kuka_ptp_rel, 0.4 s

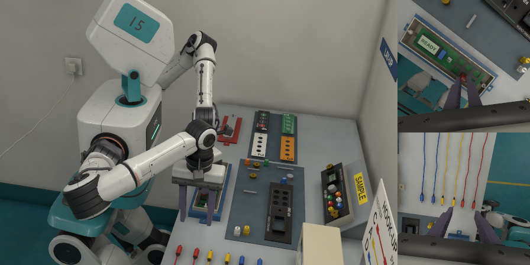R joints 150 68 -123 117 -61 102 137, 340 -324 139, 0 0 -100, -100 2 0, 60. L joints 138 -7 -114 97 137 -65 126, 326 -76 57, 4 4 -100, 69 -73 0, 15. Torso joints 195. Base. Camera 461 -1283 955, -11 86 -50, 99 16 5

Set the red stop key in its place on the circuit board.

L: PTP_REL {A1 -0.26, A2 -0.28, A3 -0.82, A4 1.01, A5 -0.89, A6 1.59, A7 1.18}
L: GRIP(11.7)
